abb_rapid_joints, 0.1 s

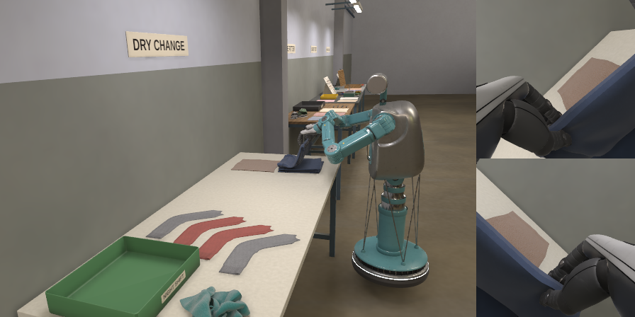R joints 78 31 -67 118 26 -94 70, 561 -96 978, 28 0 -96, 96 1 28, 3, tips 14 32 125, 22 49 125, 1 50 126. L joints 66 23 -54 118 15 -101 58, 559 88 977, 28 1 -96, -96 0 -28, 4, tips 14 -33 125, 21 -51 126, 3 -52 126. Torso joints 248. Base. Camera 93 2385 1539, 36 -90 -26, -93 -36 -5
T_ROB_R: MoveAbsJ [78.5,30.8,-67.4,118.2,25.6,-94.2,70.3], vmax, fine, tool0;
T_ROB_R: g_MoveTo 3.0;
T_ROB_R: Set_thumb [13.9,31.9,125.0];
T_ROB_R: Set_index [21.8,49.5,125.4];
T_ROB_R: Set_middle [1.4,50.3,125.9];
T_ROB_L: MoveAbsJ [66.1,22.6,-53.7,117.9,15.4,-100.7,58.3], vmax, fine, tool0;
T_ROB_L: g_MoveTo 3.6;
T_ROB_L: Set_thumb [14.5,-32.7,125.1];
T_ROB_L: Set_index [21.0,-50.7,125.8];
T_ROB_L: Set_middle [3.3,-51.8,125.6];
Set_torso [247.9];
Set_base [0.0,0.0,0.0];

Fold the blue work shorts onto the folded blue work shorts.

T_ROB_R: MoveAbsJ [82.8,28.4,-64.5,111.1,32.1,-93.8,65.7], vmax, fine, tool0;
T_ROB_R: g_MoveTo 0.0;
T_ROB_R: Set_thumb [18.1,65.2,111.3];
T_ROB_R: Set_index [18.2,28.1,114.6];
T_ROB_R: Set_middle [4.6,39.6,120.1];
T_ROB_L: MoveAbsJ [71.1,19.9,-50.3,110.8,21.0,-101.5,54.4], vmax, fine, tool0;
T_ROB_L: g_MoveTo 0.0;
T_ROB_L: Set_thumb [18.5,-66.0,111.1];
T_ROB_L: Set_index [18.8,-28.8,115.3];
T_ROB_L: Set_middle [5.2,-41.6,120.5];
Set_base [0.0,0.1,0.0];
